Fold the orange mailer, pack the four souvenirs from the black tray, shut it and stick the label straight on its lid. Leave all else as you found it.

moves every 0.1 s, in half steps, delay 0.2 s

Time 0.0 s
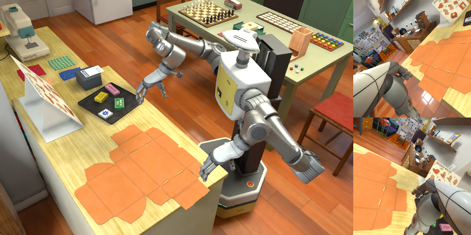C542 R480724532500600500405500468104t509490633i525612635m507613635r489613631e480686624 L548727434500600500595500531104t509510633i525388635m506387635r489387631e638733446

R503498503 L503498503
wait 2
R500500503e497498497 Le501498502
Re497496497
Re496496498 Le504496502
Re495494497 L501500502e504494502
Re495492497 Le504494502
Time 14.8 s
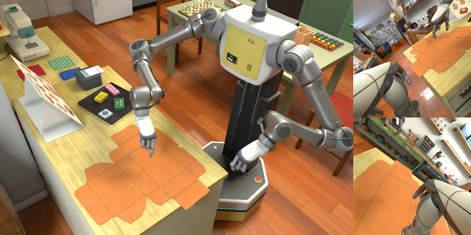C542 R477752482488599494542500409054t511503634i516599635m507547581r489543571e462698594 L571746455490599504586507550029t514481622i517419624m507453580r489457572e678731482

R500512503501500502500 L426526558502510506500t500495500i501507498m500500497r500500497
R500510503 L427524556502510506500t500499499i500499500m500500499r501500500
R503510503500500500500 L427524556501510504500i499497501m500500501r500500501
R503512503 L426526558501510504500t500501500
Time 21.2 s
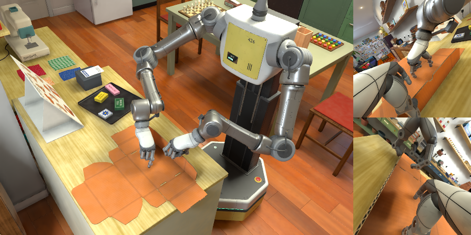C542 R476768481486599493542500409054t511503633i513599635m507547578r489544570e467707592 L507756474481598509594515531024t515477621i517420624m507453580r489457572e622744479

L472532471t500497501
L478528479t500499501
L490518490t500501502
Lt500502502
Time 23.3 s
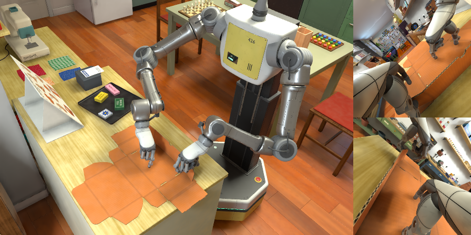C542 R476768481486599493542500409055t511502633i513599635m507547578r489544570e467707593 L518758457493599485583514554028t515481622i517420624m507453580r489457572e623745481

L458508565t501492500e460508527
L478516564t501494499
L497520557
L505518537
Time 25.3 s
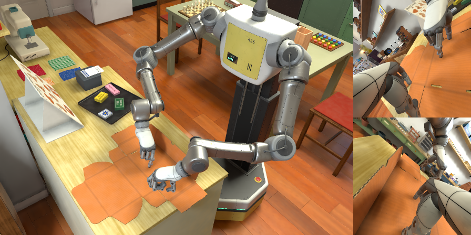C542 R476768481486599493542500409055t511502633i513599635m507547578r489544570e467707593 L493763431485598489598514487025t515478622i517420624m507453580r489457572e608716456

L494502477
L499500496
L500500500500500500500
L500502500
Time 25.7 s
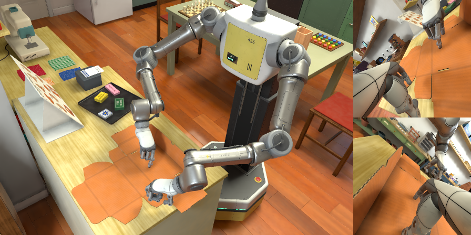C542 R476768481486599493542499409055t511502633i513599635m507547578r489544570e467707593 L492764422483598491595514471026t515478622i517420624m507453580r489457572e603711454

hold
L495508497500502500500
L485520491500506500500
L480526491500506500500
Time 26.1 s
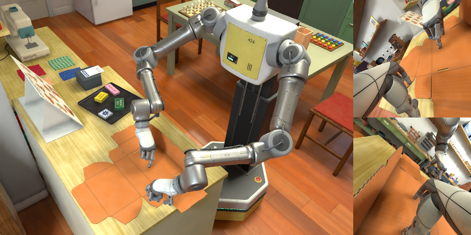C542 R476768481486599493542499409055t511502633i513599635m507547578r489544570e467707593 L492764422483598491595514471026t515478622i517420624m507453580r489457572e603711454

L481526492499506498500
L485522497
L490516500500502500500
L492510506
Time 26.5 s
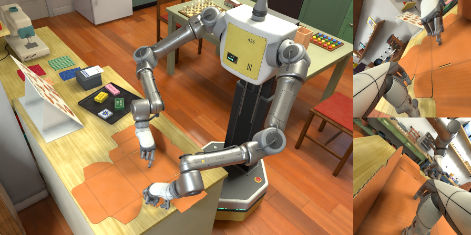C542 R476768481486599493542499409055t511502633i513599635m507547578r489544570e467707593 L489770421482598492593514467026t515478622i517420624m507453580r489457572e594710456

L489508514
L485502517
L489494512
L498492501
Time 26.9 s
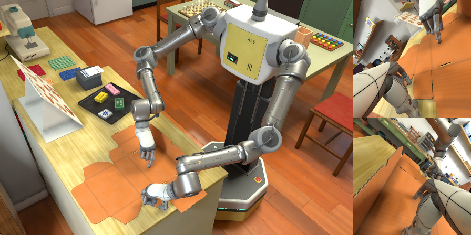C542 R476768481486599493542499409055t511502633i513599635m507547578r489544570e467707593 L487770422482598492593514466026t515479622i517420624m507453580r489457572e592710457

L508496491
L511506488t501496499
L505514493t500499500
L495512504
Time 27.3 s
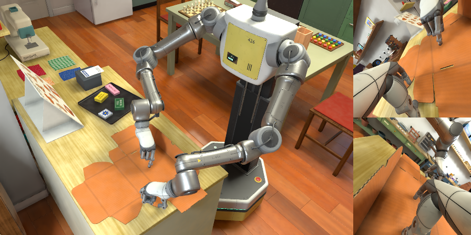C542 R476768481486599493542499409055t511502633i513599635m507547578r489544570e467707593 L486769422482598492593514466027t515480623i517420624m507453580r489457572e593709457

L489508512
L489508514
L493506511
L498500507504502505500
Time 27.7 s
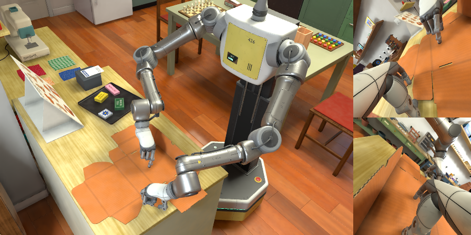C542 R476768481486599493542500409055t511502633i513599635m507547578r489544570e467707593 L486770422482598492593514466026t515479622i517420624m507453580r489457572e592710457

L501492504506504513500
L502482506508508519500t501496500
L501474507509512521500
L498470510508514516500t501495499
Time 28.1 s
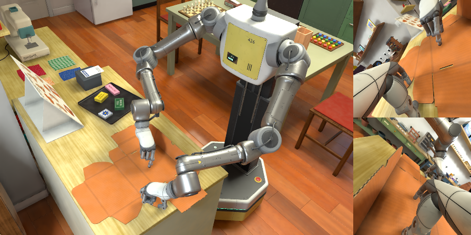C542 R476768481486599493542499409055t511501633i513599635m507547578r489544570e467707593 L486769423478597493592518465029t514482623i517420624m507453580r489457572e593711457

L493466513509516514500t501494499
L487464519503520507500t501493499
L480464526499524498500t501492499
L474466534495526491500t501492499
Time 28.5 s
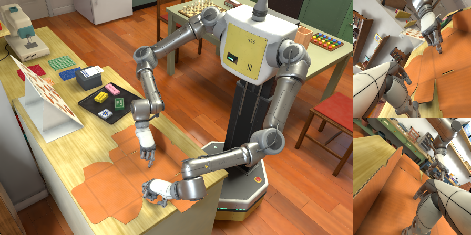C542 R476768481486599493542499409055t511501633i513599635m507547578r489544570e467707593 L486763424466594502585532457030t514483623i517420624m507453580r489457572e595710456

L467472539492524484500t501492499
L464482545488524482500t501492499
L464492547486526483500
L461504547490516488500
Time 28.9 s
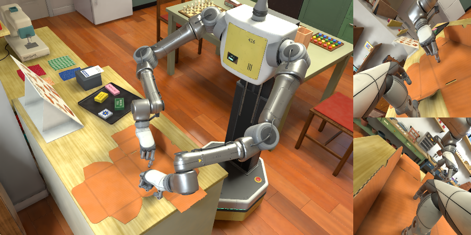C542 R476768481486599493541499409055t511501633i513598635m507547578r489544570e467707593 L482755430471596504577526442027t515480622i517420624m507453580r489457572e586703457

L458512547497498493500e468494521
L468516536499490498500t500500501
L483508517t500502501
L497502503500498500500
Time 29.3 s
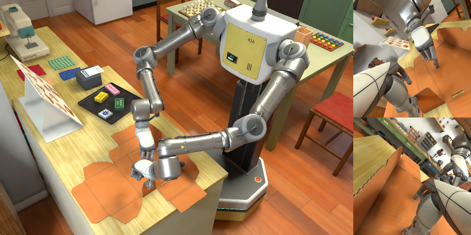C542 R476768481486599493541499409055t511501633i513599635m507547578r489544570e467707593 L474755440481598499573514433021t516474621i517420624m507453580r489457572e576699461

Lt500502500
L500502500t500502500
L494510505t500502500
L482528519t500502500
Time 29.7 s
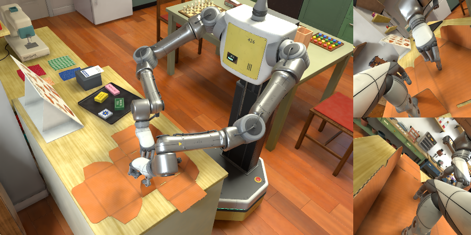C542 R476768481486599493541499409055t511501633i513599635m507547578r489544570e467707593 L472756443481598498575514435023t515476622i517420624m507453580r489457572e576699461

L474544529t500502500
L476552527
L485544517
L495522507
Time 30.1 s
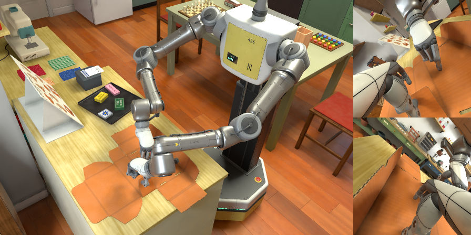C542 R476768481486599493541499409055t511501633i513599635m507547578r489544570e467707593 L469761446481598499575514435026t515479622i517420624m507453580r489457572e572701465

L502492496
L511460486t500500501
L520436481500498500500
L527422483500494500500
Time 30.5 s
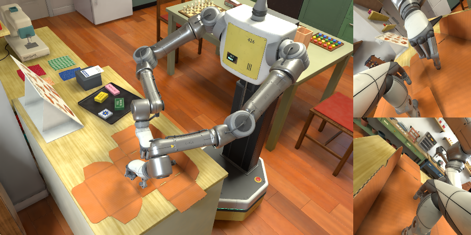C542 R476768481486599493541499409055t511501633i513599635m507547578r489544570e467707593 L467766448481598498575514435027t515480622i517420624m507453580r489457572e569701468

L535432489500488500500t500499500e568498450
L543462499503476500500
L549492507503468500500
L552504510503466500500
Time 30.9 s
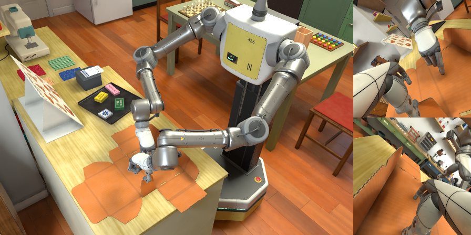C542 R476768481486599493541499409055t511501633i513599635m507547578r489544570e467707593 L473751445481598497578513439027t515480623i517420624m507453580r489457572e581701458

L553504511503466500500
L551506512503466500500
L550506511502464499500
L550504511502464499500
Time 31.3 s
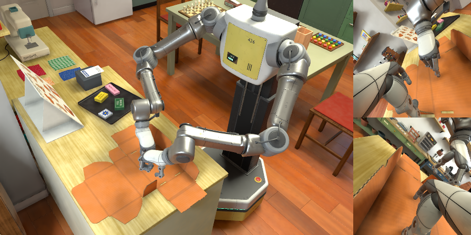C542 R476768481486599493541499409055t511501633i513599635m507547578r489544570e467707593 L484749446482598493591514460026t515479623i517420624m507453580r489457572e600708453

L550502511503466500500
L554504510503466500500
L558506507502464499500
L562508509502464499500
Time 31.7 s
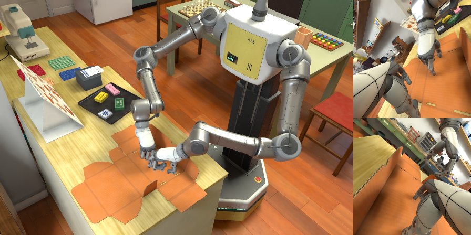C542 R476768481486599493541499409055t511501633i513599635m507547578r489544570e467707593 L496750449484598490598514485026t515479623i517420624m507453580r489457572e614717454

L563508508502466499500
L564508510502466499500
L564508510503466500500
L563508508504464499500
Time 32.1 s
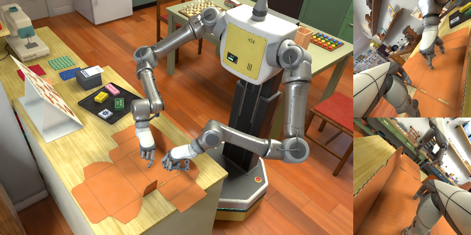C542 R476768481486599493541499409055t511501633i513599635m507547578r489544570e467707593 L509750451487598488598515512026t515479623i517420624m507453580r489457572e626726459

L564514510503464497500
L562528519500466497500
L546544522500472497500e530538543
L515556516500484497500e511528532
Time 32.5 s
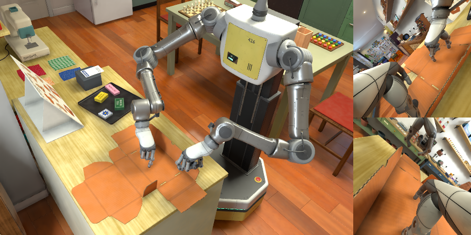C542 R476768481486599493541499409055t511501633i513599635m507547578r489544570e467707593 L526752453490599486590515541026t515479623i517420624m507453580r489457572e638736469

L492554506
L490532503
hold
hold
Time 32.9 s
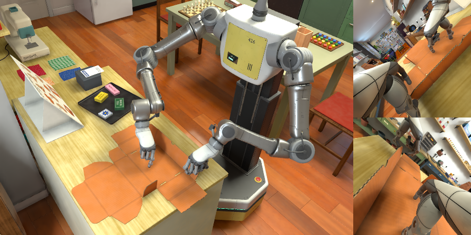C542 R476768481486599493541499409055t511501633i513599635m507547578r489544570e467707593 L529762456492599486586514550026t515479623i517420624m507453580r489457572e640740474

hold
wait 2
L495502497
hold
hold
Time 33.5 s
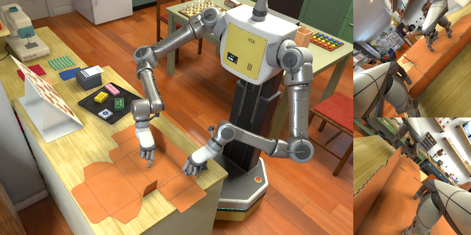C542 R476768481486599493541499409055t511501633i513599635m507547578r489544570e467707593 L529763456492599485586514549026t515479623i517420624m507453580r489457572e639740474

hold
L474498480
L449494462
L433488462
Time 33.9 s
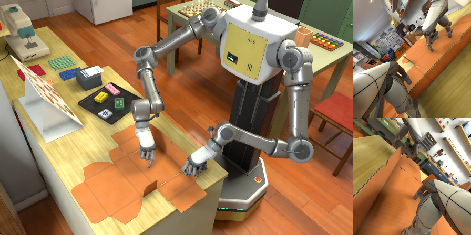C542 R476768481486599493541499409055t511501633i513599635m507547578r489544570e467707593 L528763456492599486586514549026t515479623i517420624m507453580r489457572e639740474

L430486474
L428488494t500499499
L430488515
L441488538t500498499
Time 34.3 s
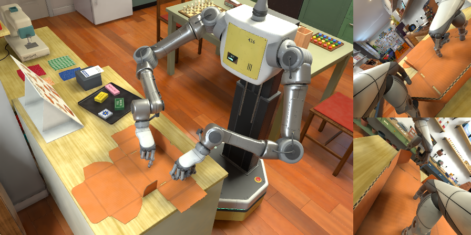C542 R476768481486599493541499409055t511501633i513598635m507547578r489544570e467707593 L512760449493599486586514549027t515480623i517420624m507453580r489457572e623737471

L452490555
L466496566e462510523
L481502569e475514526
L496510565e490518529
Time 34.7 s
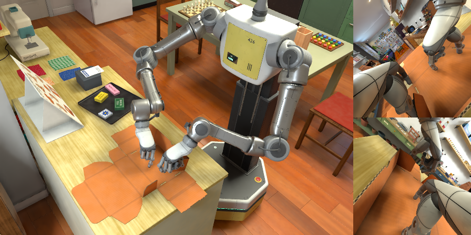C542 R476768481486599493541499409055t511501633i513599635m507547578r489544570e467707593 L502758458492599486586514549026t515479622i517420624m507453580r489457572e613738473

L507512556e500518526
L507508531
L498502501t500502501i500498500
L486494460500508500500t499504501i499497500
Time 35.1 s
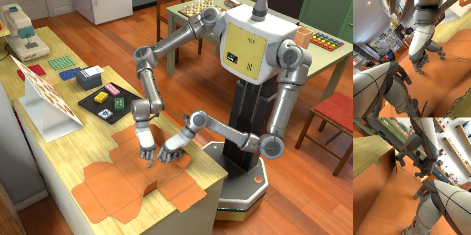C542 R476768481486599493542499409055t511501633i513599635m507547578r489544570e467707593 L502760471492599485586514549025t515478622i517420624m507453580r489457572e610741479

L475486428500516500500t499504501i500498500
L463482419499526498500i500499500
L459484430499530498500t500501500
L470488457497520500500
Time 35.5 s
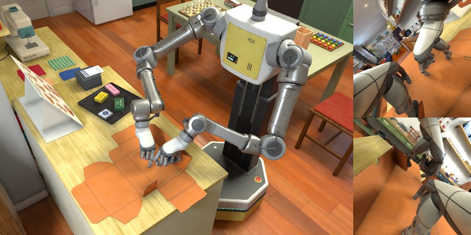C542 R476768481486599493542499409055t511501633i513599635m507547578r489544570e467707593 L498758462491599486590514542030t514482623i516418624m507453580r489457572e610738475

L489494483
hold
L499500498501500502500
hold
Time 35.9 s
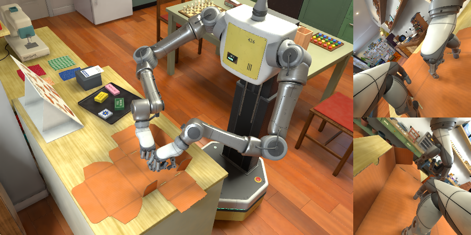C542 R476768481486599493542499409055t511501633i513599635m507547578r489544570e467707593 L494756454490598485594514531030t514482623i516417624m507453580r489457572e608731468

L499502498
hold
R501530507503500497500m500500501 L498502501499506498500t500502503i500497503
R497502503503506497500t500501501i504501501 L497502503499520496500t499505505i500493506
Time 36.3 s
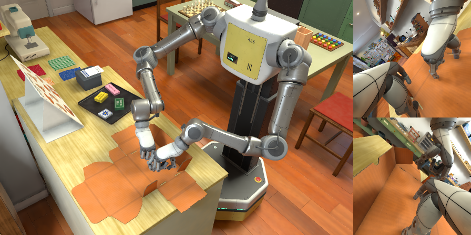C542 R476768481486599493542499409055t511501633i513599635m507547578r489544570e467707593 L493756454490598486594514531030t514482623i516417624m507453580r489457572e608731468

R492480506503514497500t501505501i504496501m500500502r500500501 L497500505499530496500t497509509i500494508
R485476525497526497500t500506501i502494501 L498496507499534496500t498509508i500491508
R478478546493534498500t501524499i501477499m500500498r500500499 L502494512498536494500t498508505i500491505
R476486556493536498500t500498500i500501500m500501500r500500501 L502494512498536494500i500493502
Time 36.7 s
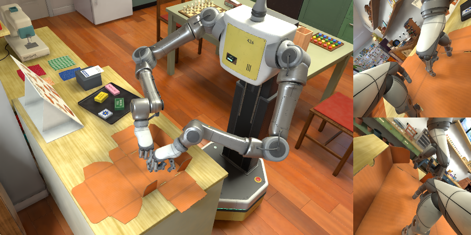C542 R474766482487599495534500406051t511504634i517597636m507547580r489544571e467707594 L492756455490599487598512515042t512490631i516410632m507453580r489457572e608728464

R474488554493534498500t499495499i499504498m500500501 L499496511499536496500
R473492553492536496500t499491499 L496500508499536496500t500502500
R472492551492536496500i500502499 L497502505498534494500t500502500
R472492551493536498500 L498500507498534494500
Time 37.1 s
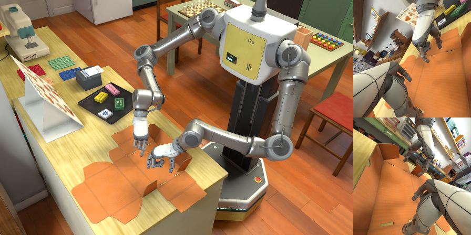C542 R469763493488599493509494401046t512508634i516593635m507547580r489544572e467712607 L492756457491599487599508488052t511495634i516401635m507453580r489457572e609721458

R475492551493536498500 L499498508499536493500
R476492553493536498500 L499496508501536494500
R482492554494536499500t501503497i500497497 L498502510499532496500
R496496555493536501500t500507500i500493500m500500499r500500499 L494512512499526496500
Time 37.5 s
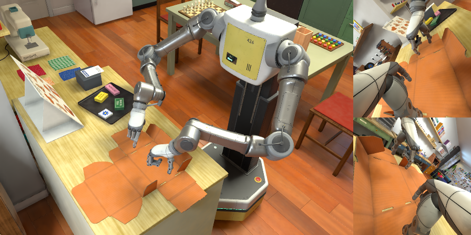C542 R462762504488599491481488402047t512508634i516594635m507547580r489544572e470719620 L491756458492599488593503462053t511497634i516401635m507453580r489457572e606713454

R510500556494536502500t500500499i500500499m500501500 L494522518499518496500
R519500559495534504500t500503500i500497500m500501500 L493534523
R529500559494534505500t501512498i501488498m500500498r500500498 L493542523500502500500
R549500561494536505500t500500499i500501500m500499500r500500501e554548531 L494542518
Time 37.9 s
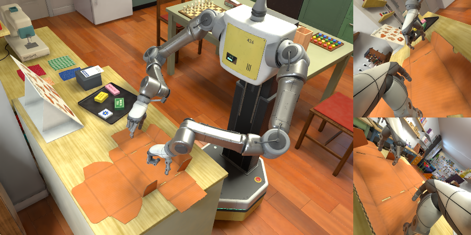C542 R461761516485598489456483412042t512511633i516590633m507547580r489544571e477727630 L490759461493599488585500447053t511497634i516401635m507453580r489457572e601709453

R553500552495532504500t499504499i500497499m500499499r500500499e550542521 L496536511
R533498528498516504500t499492500i500508499m500500501r500500501 L499532506
R513500507t499498501i500501500 L501526502
Rt499495499i499505500 L504522499i501501501
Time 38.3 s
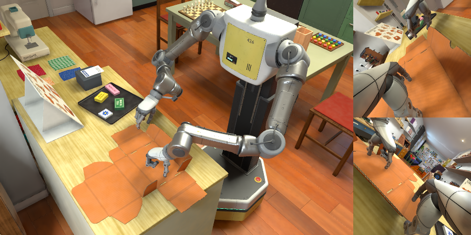C542 R470760527480597488437478425034t513516631i517585632m507547579r489544570e488736638 L488768465493599488585500447054t511497634i516401635m507453580r489457572e599714457

Ri500502500 L506522498
hold
Li502500501
hold
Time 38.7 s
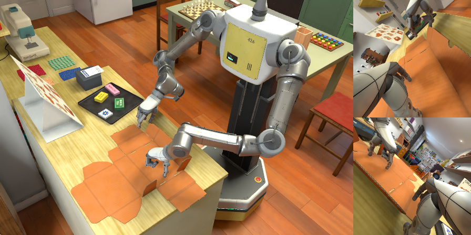C542 R470760528479597489437478425042t512511630i517591632m507547580r489544571e489737638 L488768465491599488584501446054t511497634i515401636m507453580r489457572e599714457

hold
R499502496 Li502499500
R501502494 Lt500495500i501503500m500500499r500500499
Lt500489501i501509501m500500497r500500497
Lt500487501i501513501m500500496
R500500500 Lt500490501i501509501r500500497
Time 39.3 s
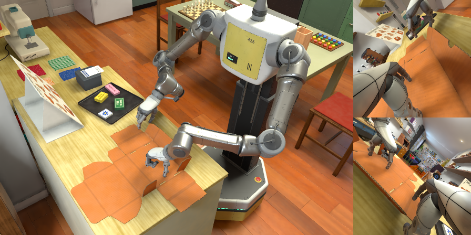C542 R470761527479597489437478425042t512511630i517591632m507547580r489544571e489738637 L488768465491599488585501447054t511497634i515401635m507453580r489457571e599714457

Lt500490500m500500497r500500497
L506526498t501487500i502512501m500500497r500500497
L506530498t501487500m500500497r500500497
L506532498t501489501i502511501m500500497r500499497
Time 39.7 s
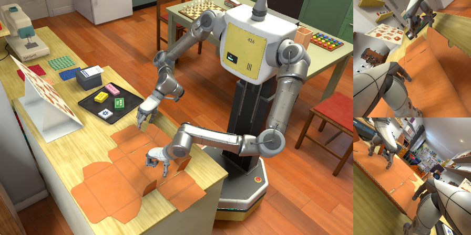C542 R470761527479597489437478425042t512511630i517591632m507547580r489544571e489738637 L488768465491599488584501446054t511497634i515401635m507453576r489457567e599714457

Lt500491501i501509501m500500497r500499497
Lt500493501i501507501m500500497r500499497
Lt500492500m500499498r500499498
Lt500489500i502510501m500499498r500498499
